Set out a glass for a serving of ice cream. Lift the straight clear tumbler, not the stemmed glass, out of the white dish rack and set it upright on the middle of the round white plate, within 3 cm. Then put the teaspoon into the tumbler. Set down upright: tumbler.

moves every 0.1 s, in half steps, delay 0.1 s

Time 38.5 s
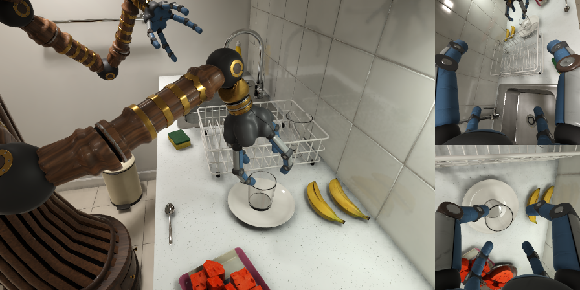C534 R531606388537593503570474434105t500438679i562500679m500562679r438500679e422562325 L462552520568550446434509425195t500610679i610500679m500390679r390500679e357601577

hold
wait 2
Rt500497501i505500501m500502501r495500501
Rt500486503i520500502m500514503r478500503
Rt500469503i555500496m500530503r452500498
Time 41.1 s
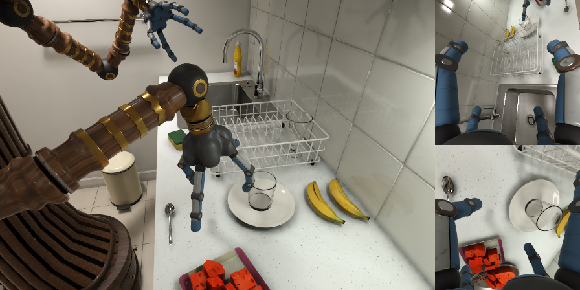C534 R500614376521598506592482465126t500422679i646500658m500568679r354500658e405566309 L462552520568550446434509425195t500610679i610500679m500390679r390500679e357601577

R445512478496482511500t500509500m500488500e478500482
R445514478496482509500t500511500m500488500e476500482
R445518480496482509500t500512500m500488499
R447524479496484509500t500512500m500488494
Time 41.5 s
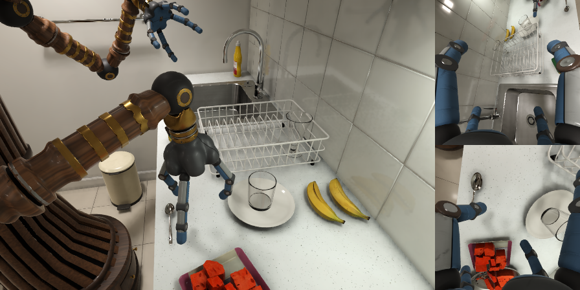C534 R488617371514599505597487479101t500433679i646500658m500553679r354500658e398566303 L462552520568550446434509425195t500610679i610500679m500390679r390500679e357601577

R452530481496484509500t500512500m500488490
R454536482496484509500t500513500m500489487
R458540484496484509500t500513496m500488490e482504491
R462544485496484509500t500513491m500489494
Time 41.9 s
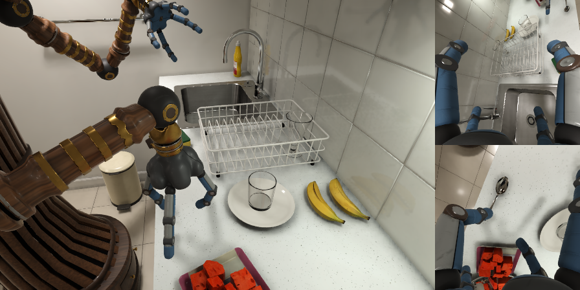C534 R478623367508600503599492490073t500447679i646500658m500540671r354500658e391569300 L462552520568550446434509425195t500610679i610500679m500390679r390500679e357601577

R467548488495486507500t500511488m500489497
R472552491497488507500t500511488
R478548494499490504500t500511492m500494499
R485538497498494502500t500508496
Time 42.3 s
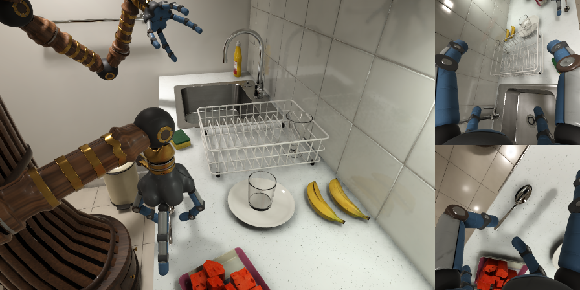C534 R470635363502600501600498503041t500465667i646500658m500525663r354500658e386571299 L462552520568550446434509425195t500610679i610500679m500390679r390500679e357601577

R491524498498496502500t500506499m500498500
R496508499t500504500
Rt500504500
Rt500504500
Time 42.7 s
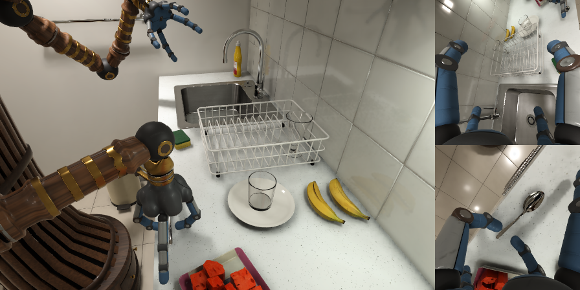C534 R468641363500600500600500507029t500474663i646500658m500522663r354500658e385574299 L462552520568550446434509425195t500610679i610500679m500390679r390500679e357601577

R498498500t500502498i499500501m500497498r501500501
R498500498t500501499i500501500m500499499r499500500
R495504497t500501500i500500499m500500501
R495506495i501500499m500501501e502496500
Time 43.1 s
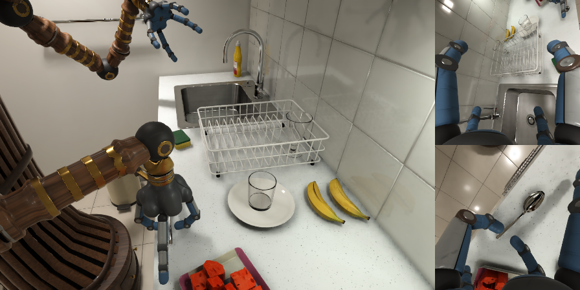C534 R468642363500600500600500507024t500477662i645500658m500521662r354500658e385574299 L462552520568550446434509425195t500610679i610500679m500390679r390500679e357601577

R495506495
R495506497
R496508501
R498510500
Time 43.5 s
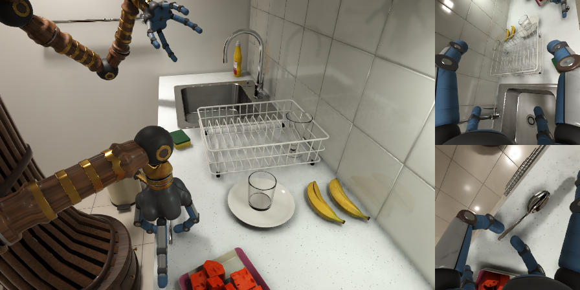C534 R467643362500600500600500507024t500478663i647500657m500522663r355500659e384574299 L462552520568550446434509425195t500610679i610500679m500390679r390500679e357601577

R498510500
R498508502
R498508502
R498508500
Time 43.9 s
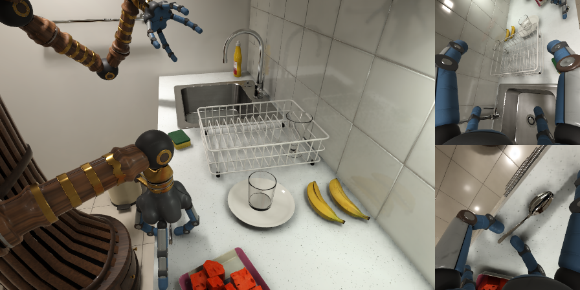C534 R467646362500600500600500507024t500478663i646500657m500522663r355500659e383575299 L462552520568550446434509425195t500610679i610500679m500390679r390500679e357601577

R498498500
Rm500501501
hold
hold
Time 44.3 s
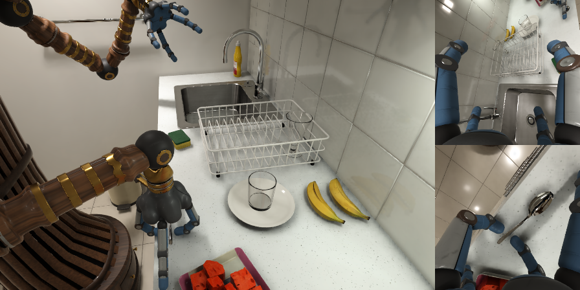C534 R467646362500600500600500507024t500478663i646500657m500522662r355500659e383575299 L462552520568550446434509425195t500610679i610500679m500390679r390500679e357601577

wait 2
Rt500502501m500498501
Rt500504501m500496501
Rt500505500m500495500
Rt500505500m500495500
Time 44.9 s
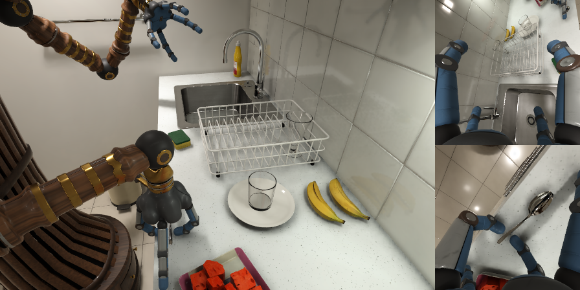C534 R467646362500600500600500507019t500481663i646500657m500519663r355500659e383575299 L462552520568550446434509425195t500610679i610500679m500390679r390500679e357601577

Rt500505500m500495500
Rt500505500m500495500
Rt500505500m500495500
Rt500505500m500495500
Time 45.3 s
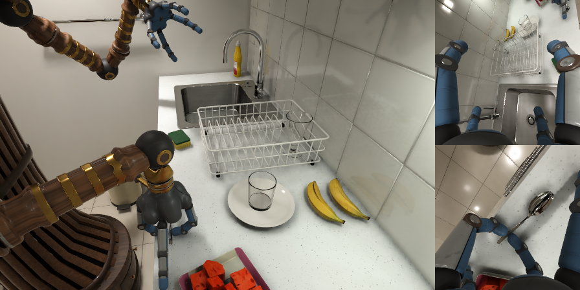C534 R467646362500600500600500507006t500487663i646500657m500513663r355500659e383575299 L462552520568550446434509425195t500610679i610500679m500390679r390500679e357601577

Rt500505500m500495500
Rt500502498i498500501m500496497r499500499
R496500501t500502497i495500504m500495496r501500501
Ri494500505m500495495r502500502
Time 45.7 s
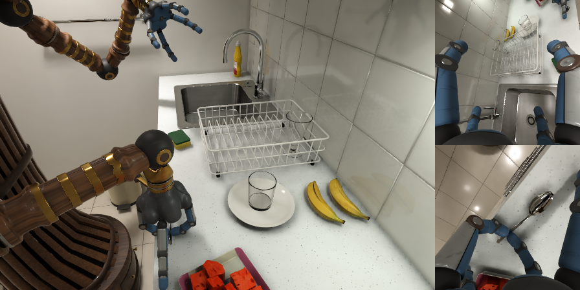C534 R467646362500600500600500507002t500490664i646500657m500511664r355500659e383575299 L462552520568550446434509425195t500610679i610500679m500390679r390500679e357601577

Ri497500503m500496497
Rt500501499i496500503r502500501
hold
R498498500
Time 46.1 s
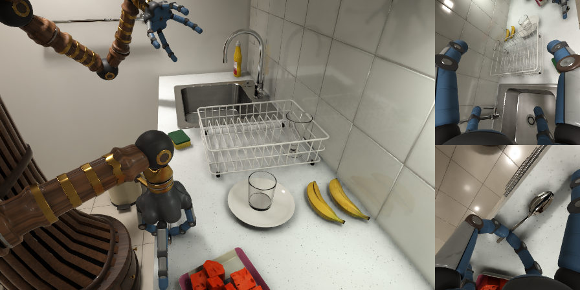C534 R467646362500600500600500507001t500490662i640500663m500510662r359500662e383575299 L462552520568550446434509425195t500610679i610500679m500390679r390500679e357601577

R498490500i499500501m500497498r503500503
R498478500
R498466502496500499500
R498456502489498498500t500502499i499500501m500497498r499500499
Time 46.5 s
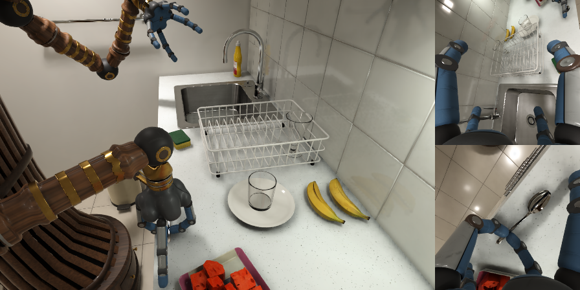C534 R467643361500600500600500507000t500490662i638500664m500510662r361500663e383574299 L462552520568550446434509425195t500610679i610500679m500390679r390500679e357601577

R498442502483494497500
R497430505475492499500t500503499e553440500
R497430505469492498500e571406501
R499436504466490494500t500503498e580374503
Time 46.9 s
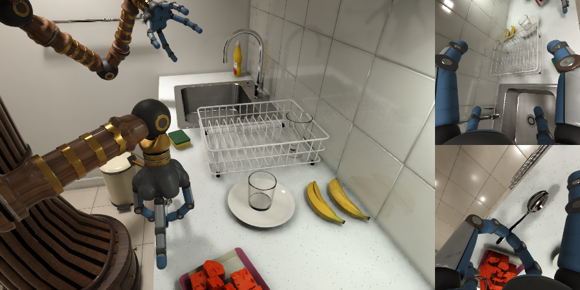C534 R467630362502599485599500511000t500490662i637500664m500510662r362500664e390566298 L462552520568550446434509425195t500610679i610500679m500390679r390500679e357601577

R501436506466488494500m500496498e582364515
R503434507469486496500e581360529
R514436510473480495500e573360539
R525436514477476494500e556390538
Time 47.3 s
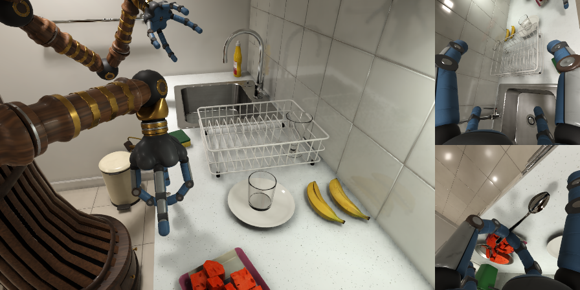C534 R469616362510592461598499522000t500490662i637500664m500510662r362500665e407536300 L462552520568550446434509425195t500610679i610500679m500390679r390500679e357601577

R536436516482472493500e540424537
R542440516487468494500
R550446517487466494500
R557450520489466494500
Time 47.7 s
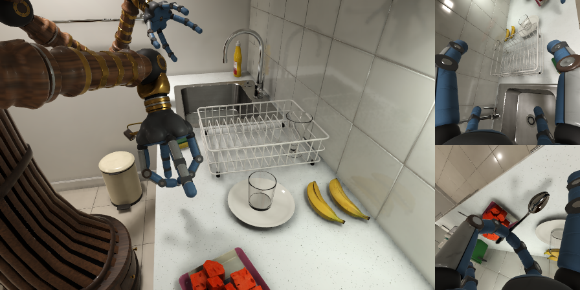C534 R478602365524585453590499544000t500490662i637500664m500509662r362500665e416516307 L462552520568550446434509425195t500610679i610500679m500390679r390500679e357601576

R568460524491466494500
R576468524491466494500e522472528
R585478529493466493500e521488525
R593484531497466493500e521510523
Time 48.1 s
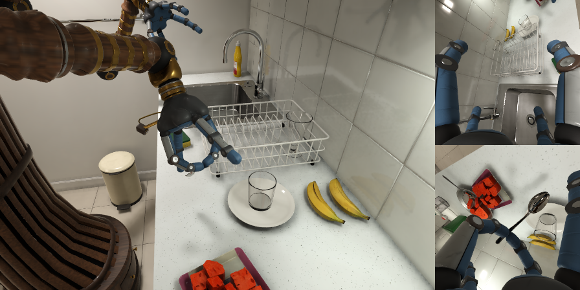C534 R495594370539580455575500566000t500490662i637500664m500509662r362500665e420509313 L462552520568550446434509425195t500610679i610500679m500390679r390500679e357601577

R596494533497468493500
R597498530497470493500
R597500530499470492500e524512528
R595500529499468492500e521510526
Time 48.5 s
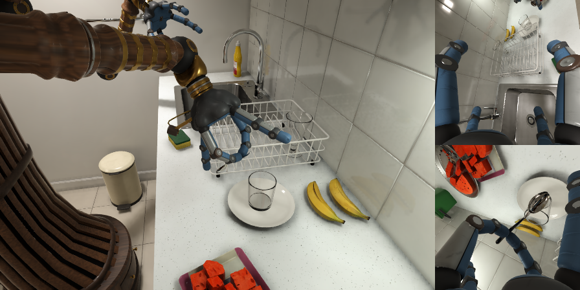C534 R518593377552577463558500582000t500490662i637500664m500509662r362500665e425510318 L462552520568550446434509425195t500610679i610500679m500390679r390500679e357601577

R589498528499470494500e519514523
R580498525499474494500e519514525
R561500519499480494500
R537500513499486496500
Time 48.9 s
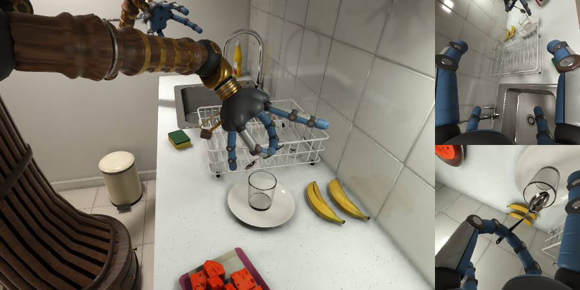C534 R538593383561574473539501592000t500490662i637500664m500509662r362500665e430511324 L462552520568550446434509425195t500610679i610500679m500390679r390500679e357601577

R517500505
R502500500502498498500
hold
hold
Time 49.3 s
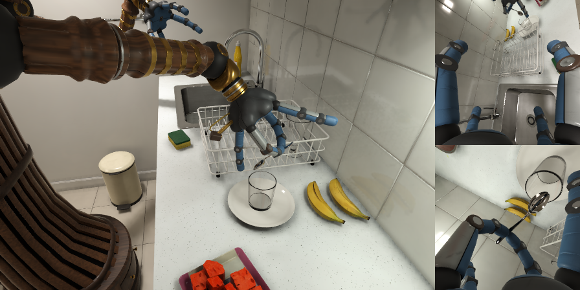C534 R542593385563573476535500594000t500490662i637500664m500509662r362500665e431513325 L462552520568550446434509425195t500610679i610500679m500390679r390500679e357601577

R500514500500500498500
R500534502
R500552502500500498500
R498562500t500504497m500497498e510542512
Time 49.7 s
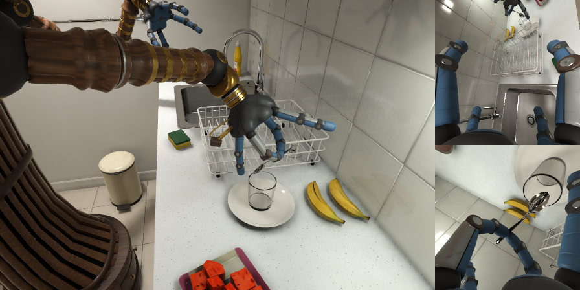C534 R542598385564573476535500594000t500490662i637500664m500509662r362500665e431516325 L462552520568550446434509425195t500610679i610500679m500390679r390500679e357601577

R496566501e511540514
R496562501e509540515 Le504498499
R496550501e506536511
R498534500e506528511
